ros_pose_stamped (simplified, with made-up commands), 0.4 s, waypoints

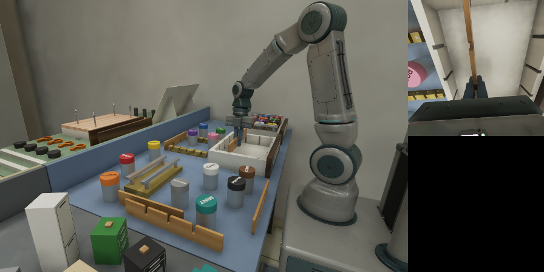R 396 -176 62, 1 11 -99, -100 2 0, 5. Base. Camera 181 673 363, 38 -87 -30, -91 -41 2
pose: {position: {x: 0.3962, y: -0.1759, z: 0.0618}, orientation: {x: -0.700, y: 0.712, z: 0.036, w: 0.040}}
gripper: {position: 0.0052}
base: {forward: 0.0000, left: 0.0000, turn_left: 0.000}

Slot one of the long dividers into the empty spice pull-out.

pose: {position: {x: 0.3963, y: -0.1756, z: 0.0537}, orientation: {x: -0.700, y: 0.712, z: 0.038, w: 0.042}}
gripper: {position: 0.0000}
base: {forward: -0.0001, left: 0.0000, turn_left: 0.000}
